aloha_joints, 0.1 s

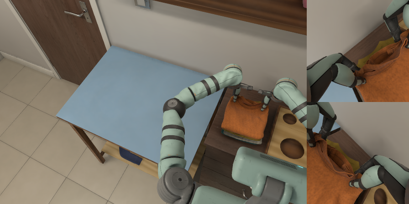R joints 95 25 -57 59 100 -101 84, 638 1 96, -37 14 -92, 93 3 -37, 2, tips 12 28 106, 18 42 106, 1 42 106. L joints 92 45 -63 70 109 -95 74, 643 128 96, -37 -14 -92, -93 4 37, 2, tips 12 -30 105, 18 -44 106, 2 -44 106. Torso joints 161. Base. Camera -90 137 1125, 47 29 -83, 39 -91 -10
[1.602, 0.793, -1.092, 1.222, 1.896, -1.651, 1.294, 0.02, 0.012, -0.030, 0.105, 0.018, -0.044, 0.106, 0.002, -0.044, 0.106, 1.654, 0.444, -0.990, 1.029, 1.749, -1.756, 1.461, 0.02, 0.012, 0.028, 0.106, 0.018, 0.042, 0.106, 0.001, 0.042, 0.106, 0.161, 0.000, 0.000, 0.000]

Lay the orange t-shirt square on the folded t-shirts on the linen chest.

[1.596, 0.783, -1.091, 1.208, 1.891, -1.644, 1.284, 0.00, 0.015, -0.054, 0.096, 0.016, -0.027, 0.098, 0.004, -0.036, 0.102, 1.648, 0.436, -0.988, 1.009, 1.742, -1.743, 1.451, 0.00, 0.015, 0.054, 0.096, 0.017, 0.028, 0.099, 0.004, 0.034, 0.102, 0.161, 0.000, 0.000, 0.000]
